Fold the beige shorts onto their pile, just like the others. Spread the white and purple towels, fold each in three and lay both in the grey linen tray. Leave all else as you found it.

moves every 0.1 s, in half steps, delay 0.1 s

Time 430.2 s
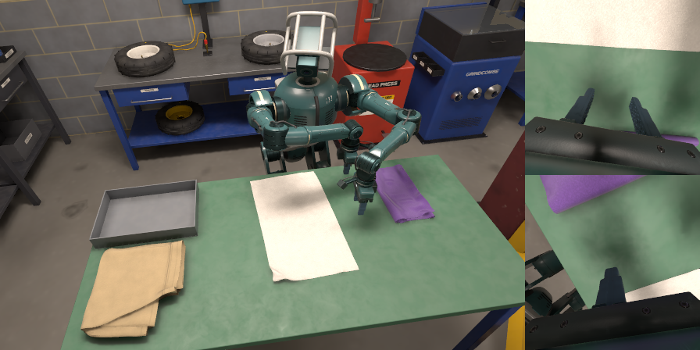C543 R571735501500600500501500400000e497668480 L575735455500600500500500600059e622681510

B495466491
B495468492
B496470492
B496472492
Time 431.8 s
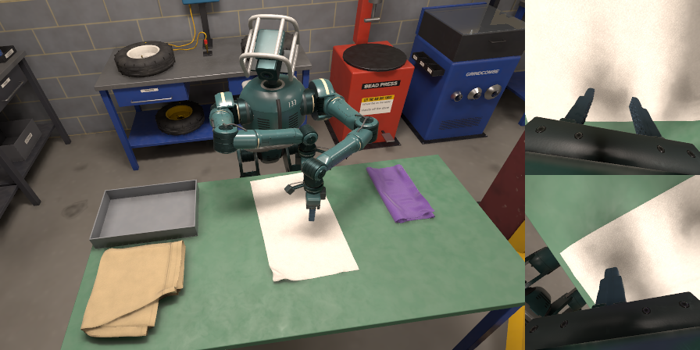C543 R529735495500600500494500400000e456668479 L530735449500600500506500600059e583681502

hold
R493498492500504500500 L504498497499492502500
R486494481498508499510 L507496492497486501500
R482494474498510499506 L510494490497482501500
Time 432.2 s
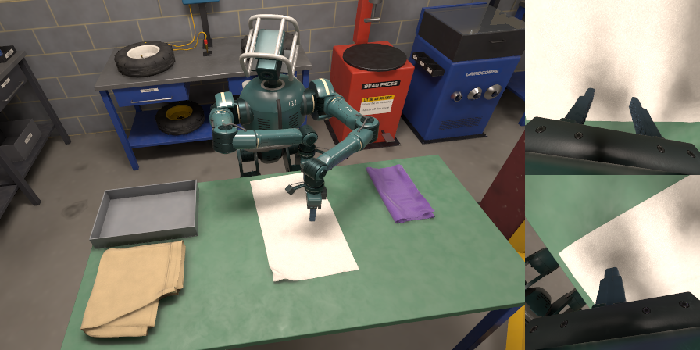C543 R528734494500600500492500400000e456668479 L531735449500600500502500600059e584681502

R481494472498512499503 L510492490497480501497
R482492467496514498500 L511492488496478503500
R479492463496514498505 L512494486495476502500
R478492461496514498500 L513496484495472502500
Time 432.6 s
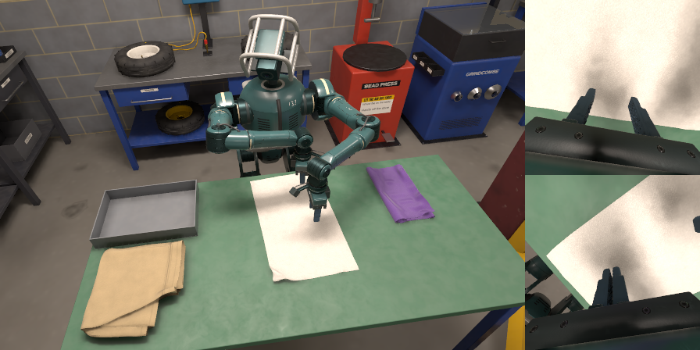C543 R524733488501600497483498402007e450667479 L533733446499600497486503599056e585680502

R478494458496516500500 L514496483496472503500
R477494455496518500500 L515496481496472503500
R479494452496518498504 L516496479495470502496
R478494449496518498500 L516496479495468502500
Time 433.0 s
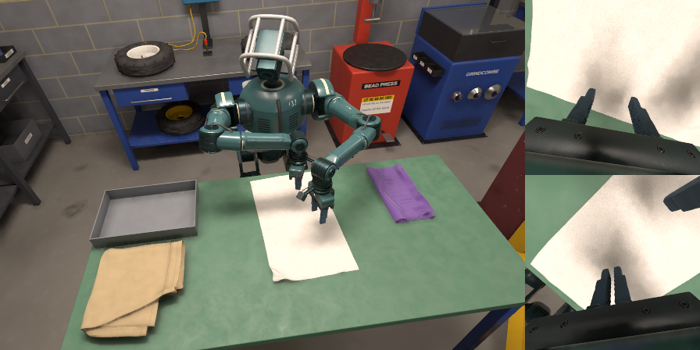C543 R519731478502600494470495405011e444666479 L536732442499600493465506594055e586680503

R477496446496518498500 L517496477495468502500
R478496445496518498500 L518496476494468503500
R479498443496518498505 L518498476494466503496
R480498441496520500500 L519500474495464502500
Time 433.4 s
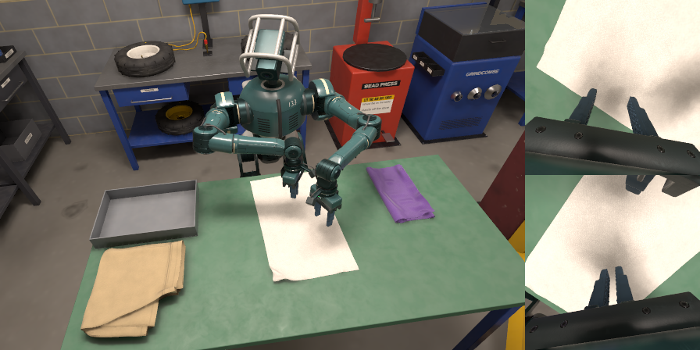C543 R514730466503600492457493410015e439667479 L540731437499599489443509582048e586679503

R481498439496520500500 L517500473495466502500
R480498437496520498500 L517500473494466503500
R480500437495520497505 L517500473494464503496
R483500436493522496500e497498501 L518500471494466503500
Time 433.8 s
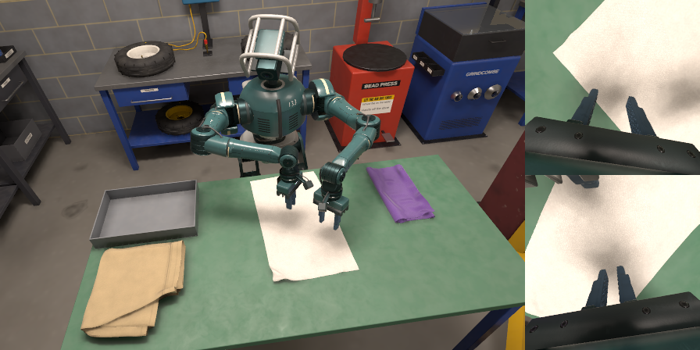C543 R510730453502599488444492417020e437668479 L544731431501599484423511563044e585679502

R487500433492526493503 L517500468491468504500
R489500432490528490500 L517502468487468507500
R489502432488530489500 L516504468486468508500
R490504431488530489500 L518504467486470508500
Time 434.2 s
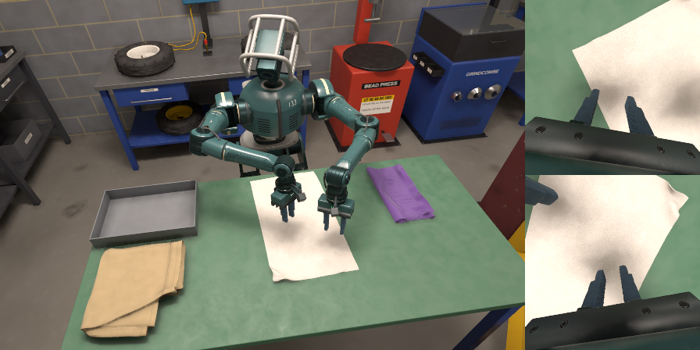C543 R507730438505598481428490431024e436669479 L548731425501597477410511541044e584680502

R491506429488530489505 L517506466487470507496
R493508430488528489500 L517508466487470507500
R495506431488526489500 L514508467487472507500
R496506434490526490500 L516510468487474507500
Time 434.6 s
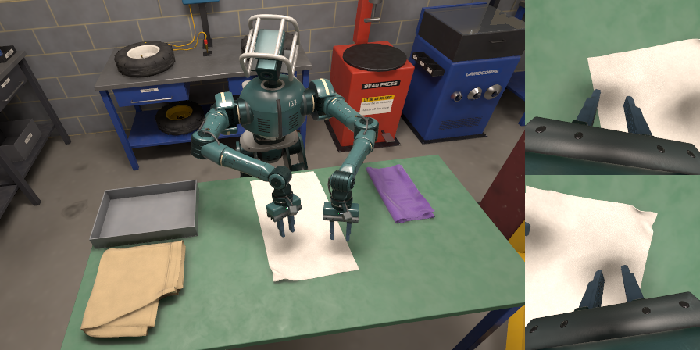C543 R505731423508595471414492449029e436672478 L551733417502595469402508518040e584682501

R495508435490526490504 L515510469487476507500
R495510438490524490500 L515510469488476505500
R498510442491522491500 L512510470490478506497
R497508443491520491500 L511510472490480506500
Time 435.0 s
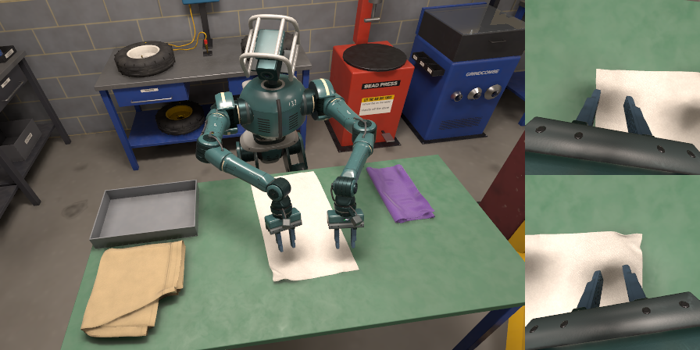C543 R504733409509592463406495467033e440675477 L555735410505592461400505499040e582684501

R498508449490518492500 L512508475491480504497
R498506453492518493500 L510508478494482503500
R499506461494516494503 L508508482494486503500
R501504478 L506504489495492502500
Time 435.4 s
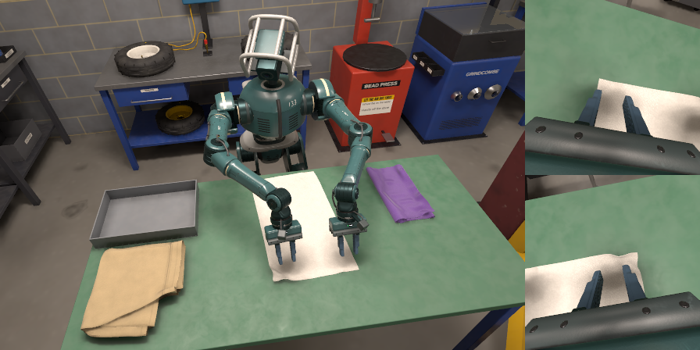C543 R504735398508590457402499480033e447679476 L557737405507590457401501485036e578686499

hold
hold
hold
hold
hold
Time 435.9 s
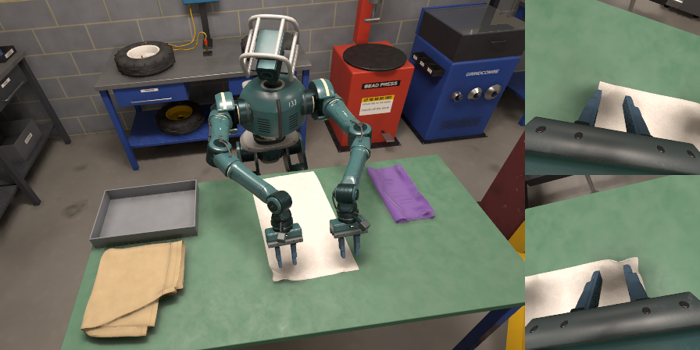C543 R504735396508589455402500482036e449680476 L557737404508589455402500483036e578686499

R496504495 L498506495
R491510491 L499512490
R491516488 L496516486
R491520488 L498516487
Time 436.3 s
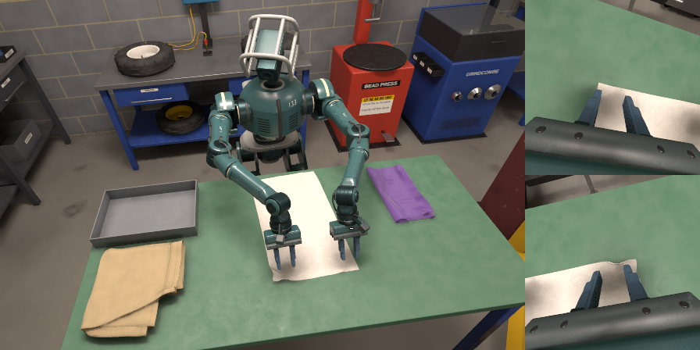C543 R503736395508589455402500482036e449681476 L557739403508589455402500483036e576687499

R492520489 L497518489
R494522490498502499500 L499520490
R495524493 L498520492
R497524494 L499518493
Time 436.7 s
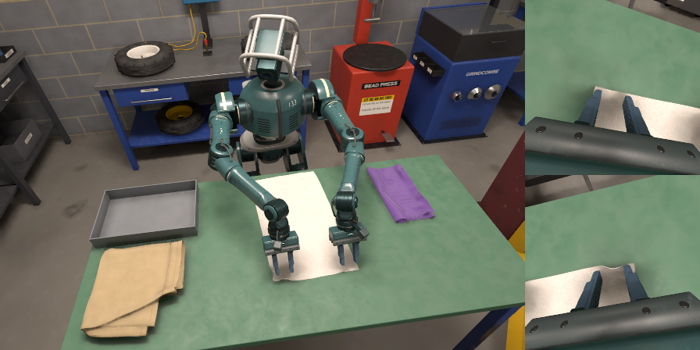C543 R501741392508589455401500483036e450684476 L557743400508589455402500483036e571690498

R498522495 L499516493
R499524497 L500516496
R499522497 L498514499
R501516498 L501512498
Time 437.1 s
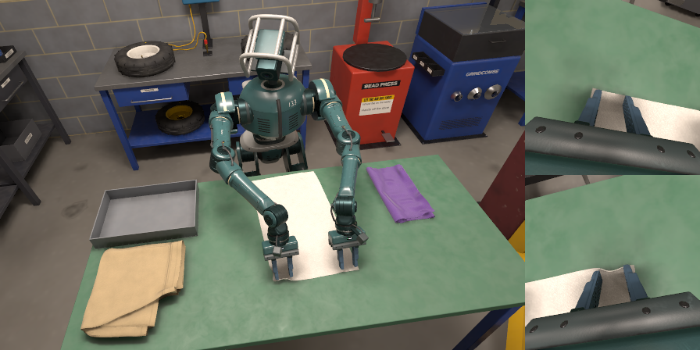C543 R501746392508589455401500483036e451687476 L556747399508589455401500483036e568692497

hold
R500502500
hold
hold
hold
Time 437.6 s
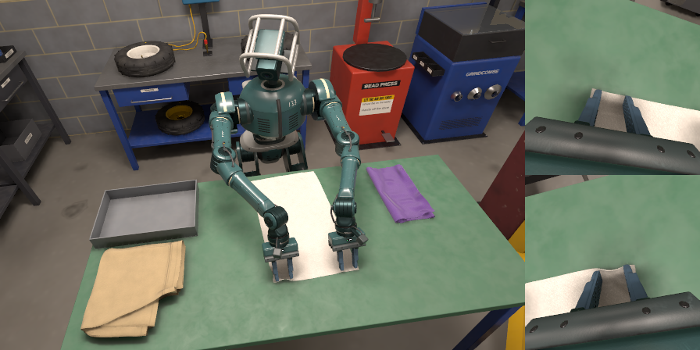C543 R501747391508589455401500483036e451688476 L556748399508589455402500483036e567693497

R501504498 L500502500
R499506497 L501504498
R501506498 L502508496502500501500
R499506497500500500497 L499508497
R500508496502500501496 L499506497
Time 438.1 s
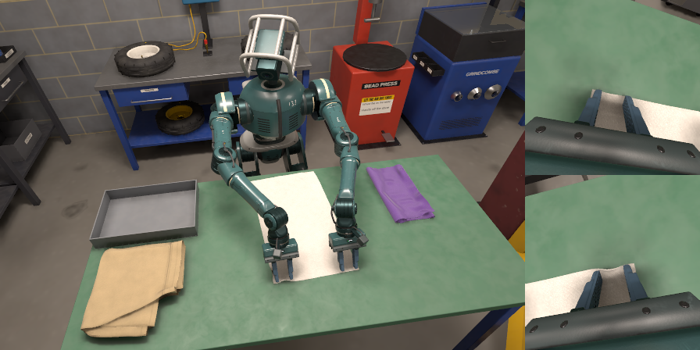C543 R501748391508589455401500483036e452689476 L557748399508589455402500483036e565694497

R501508498 L499508497
R502508501501500498503 L499508497
hold
R499510497
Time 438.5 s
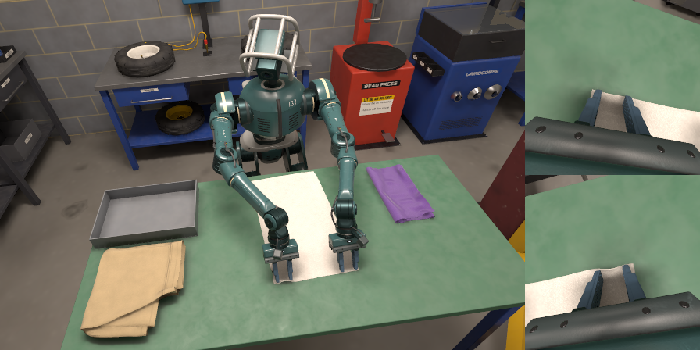C543 R501748391508589455401500483035e453690476 L557749398508589455402500483036e563694497

L501510498
hold
R500510500502500501496 L500510500500498500495
L498510499
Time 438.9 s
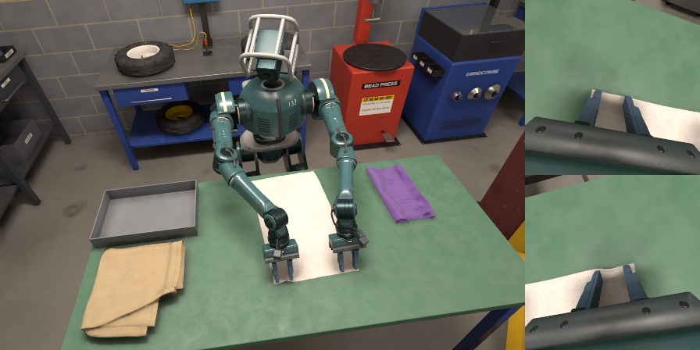C543 R501748390508589455401500483035e453690476 L557748398508589455402500483036e562694497

R504510500501500498496 L496510498502500501492
R504510500501500498500 L496510500
R506512501503500499496 L496510500502500501496
L496510498
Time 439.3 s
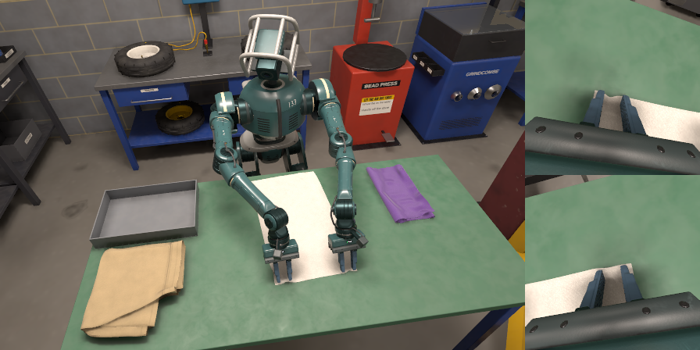C543 R501748390508589454401500483027e453690476 L556748398508589455402500482028e561694497

R506510501503500499496 L496510500500500500496
L496512500
R506512501500498500495 L498512499502500501495
R506512501 L496512500
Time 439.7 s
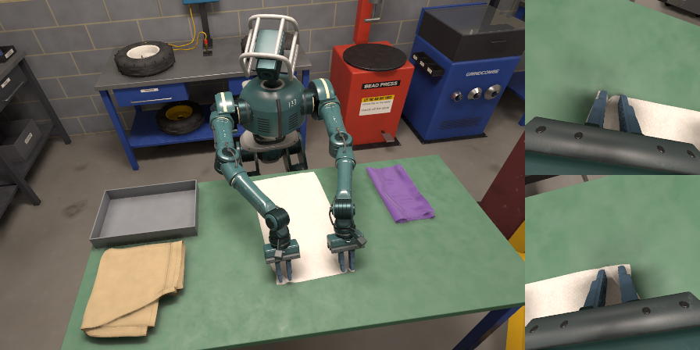C543 R502748390508589455401500483020e455690476 L555748398508589455402500482020e561694497

R504512502503500499496 L494512499502500501496
R506512501 L496512500
R506512501503500499497 L496512500502500501497
L496512500
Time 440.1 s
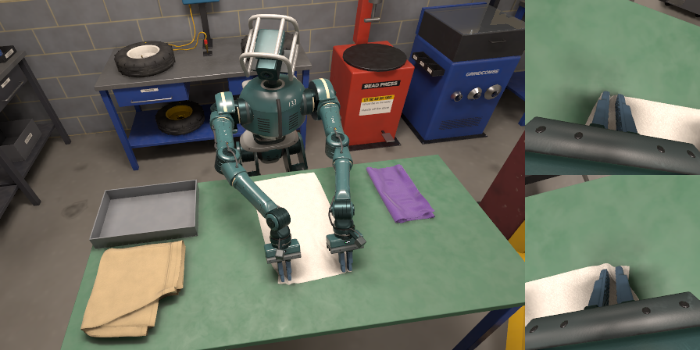C543 R503748390508589455401500483012e455690476 L554748397508589455402500482012e558694496

R504512502501500498497 L496512500501500498497
R506512501 L494512499
R503512499502500501500 L494512499502500501500
R504512500 L493510501
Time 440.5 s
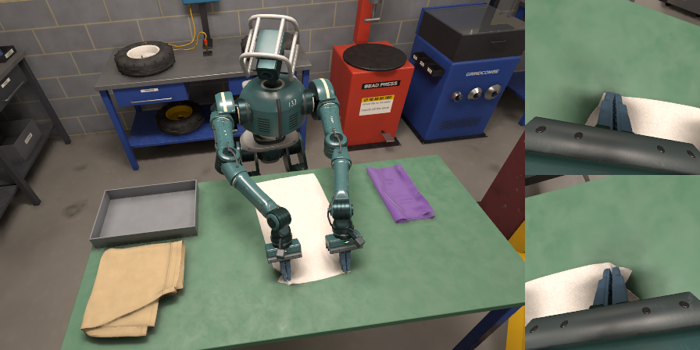C543 R503748391508588454401500483002e455690476 L554748397509589455402501482002e556695496

L495512502
R504512502 L496512500
hold
hold
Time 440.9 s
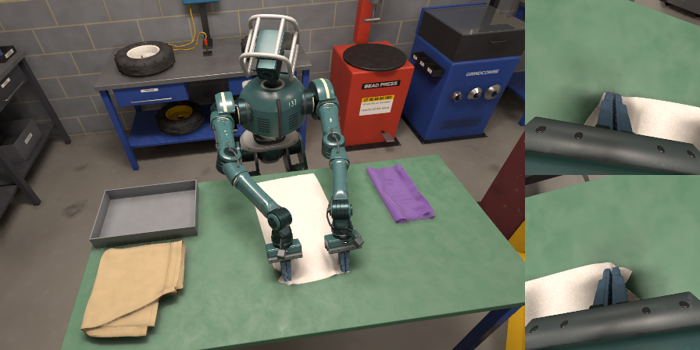C543 R504748391508589454401500483002e456690476 L553748397508589455402500482002e554695497

hold
R502514501
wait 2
R502504501496500498500 L498498492496500500500
R504498502492500498500 L497490496489502499500
R500486504486500497500 L501482507483502498500
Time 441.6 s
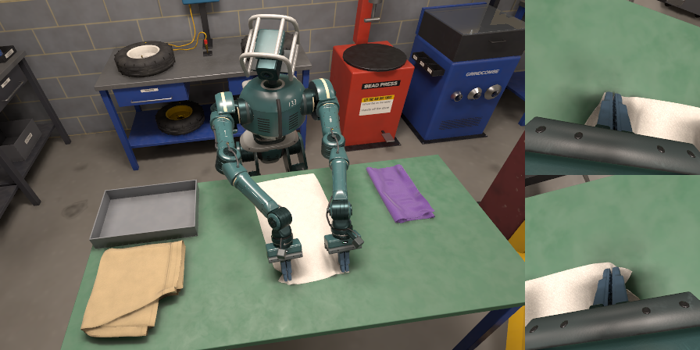C543 R504748391508588453401500483002e455690476 L553748397508588454402500482002e554695496

R501474507481500497500 L502476517479500497500
R499466511478500495500 L498468517477500496500
R498466512475498495500 L496466516475502495500
R496466516475498495500 L499464518474500497500
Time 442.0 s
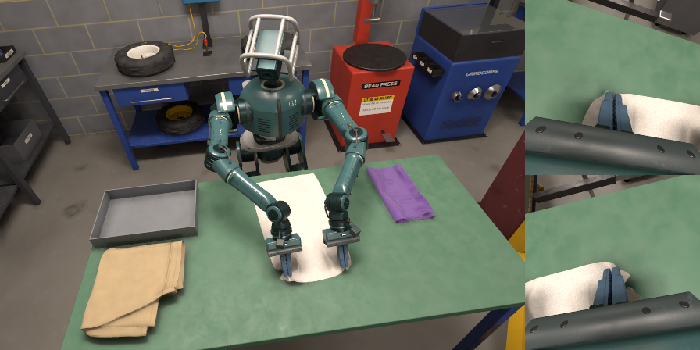C543 R504744392510581442401500483002e445684475 L552743399511581442402500482002e577690499

R498464520473500494500 L497464521472500496500
R496464523473500494500 L494464524472500496500
R495466525473500494500 L494466527472500496500
R495468525475500495500 L494468527475500495500e532482517
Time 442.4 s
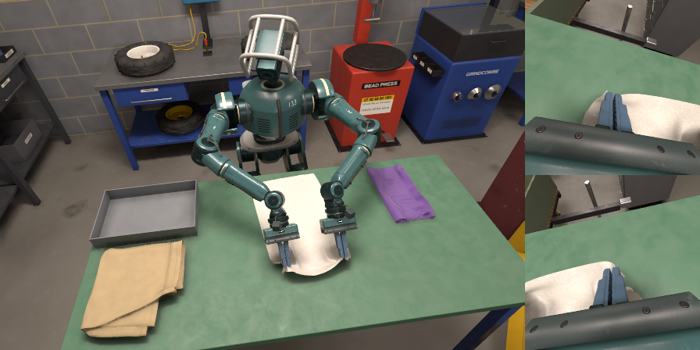C543 R503736397513567427402500482002e436678477 L552736404513567426402500483002e588684503

R494472527477500496500 L496470528477500496500
R494474524480502496500e478490506 L494474527479500497500
R496478520482502495500 L495480525483500498500
R498484515488500498500 L496486516489500499500
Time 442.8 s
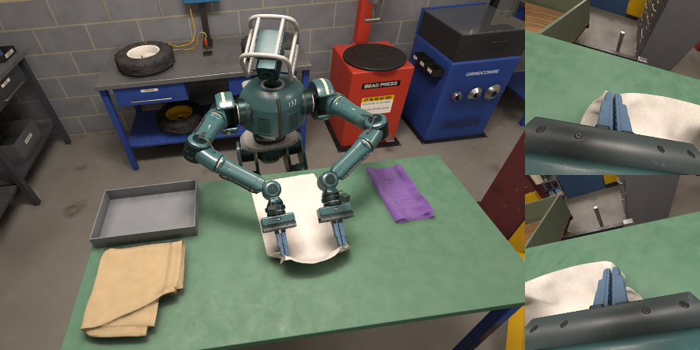C543 R502730402515552416402500482002e429675478 L551729410514552416401499483002e595682507

L499494506
hold
hold
L500500500
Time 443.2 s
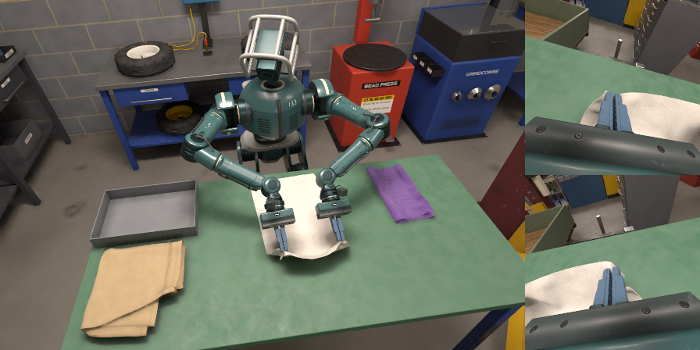C543 R502727404516547413402500482002e428675478 L550727412515548413401499483002e597682508

hold
B498500500
B489500500
B474501500
L500496504498500499500 B460501500
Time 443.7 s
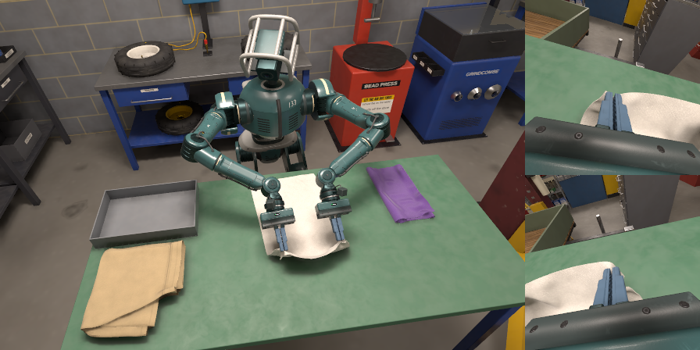C543 R501728405516548414402500482002e427675480 L550728413515548414401499483002e596682509

L500496504 B453500500
B456500500
B468500500
B485501500
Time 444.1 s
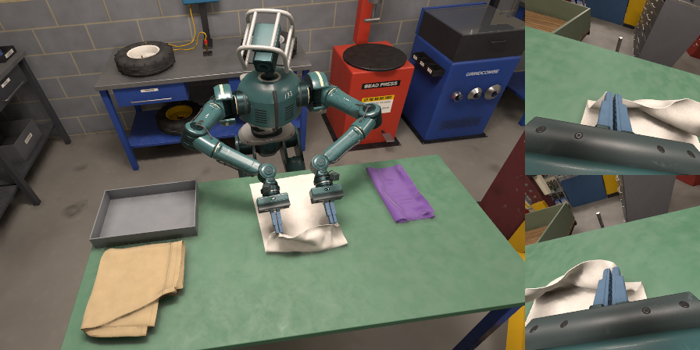C543 R498727422516548414402500482002e424675498 L547727430515547413401499483002e593682528

hold
hold
hold
hold
